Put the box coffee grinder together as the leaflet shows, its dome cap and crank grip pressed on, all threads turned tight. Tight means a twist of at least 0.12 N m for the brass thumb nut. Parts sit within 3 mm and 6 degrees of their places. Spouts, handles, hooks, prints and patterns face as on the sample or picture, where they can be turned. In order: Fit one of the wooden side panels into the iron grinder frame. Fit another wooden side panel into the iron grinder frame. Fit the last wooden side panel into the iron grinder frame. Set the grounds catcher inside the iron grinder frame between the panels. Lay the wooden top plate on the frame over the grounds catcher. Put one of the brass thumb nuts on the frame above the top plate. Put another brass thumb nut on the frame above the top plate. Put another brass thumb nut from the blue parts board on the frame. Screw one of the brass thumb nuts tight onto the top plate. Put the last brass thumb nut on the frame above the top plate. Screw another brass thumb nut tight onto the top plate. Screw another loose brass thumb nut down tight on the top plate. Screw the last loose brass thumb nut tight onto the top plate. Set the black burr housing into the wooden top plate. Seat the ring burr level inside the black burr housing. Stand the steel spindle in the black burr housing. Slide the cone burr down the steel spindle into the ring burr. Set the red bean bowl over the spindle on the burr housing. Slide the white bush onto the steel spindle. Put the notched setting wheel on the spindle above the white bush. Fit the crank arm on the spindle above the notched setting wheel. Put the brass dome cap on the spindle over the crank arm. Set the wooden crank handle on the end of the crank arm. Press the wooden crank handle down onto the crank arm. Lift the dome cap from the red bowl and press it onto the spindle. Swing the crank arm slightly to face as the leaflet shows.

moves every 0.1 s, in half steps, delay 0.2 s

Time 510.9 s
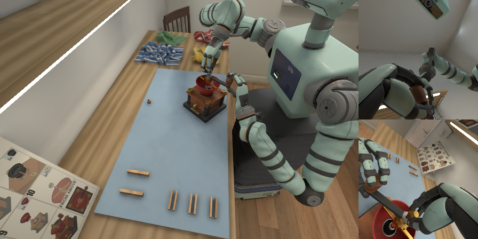C550 R530596395499600494430495428009t511527604i521549605m504549605e536578484 L548599382460508591507600494034t512487604i520442605m505437606e615656302

hold
Rm501491495
hold
hold
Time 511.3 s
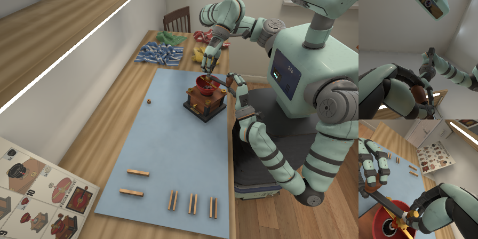C550 R530596395499600494430495428010t513527604i520549605m504549605e536578484 L548599382460508591507600494034t513487604i520442605m505437606e615656302

Rt502521492
hold
hold
hold
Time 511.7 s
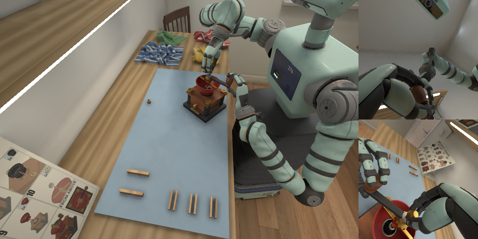C550 R530596395499600494430495428010t513526604i520549605m506550605e536578484 L548599382460508591507600494034t513487604i520442605m505437606e615656302

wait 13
Rt503522492
hold
R502498502500500502500
R502498502502500502500
R502498500504500502500
R502498498504500504500
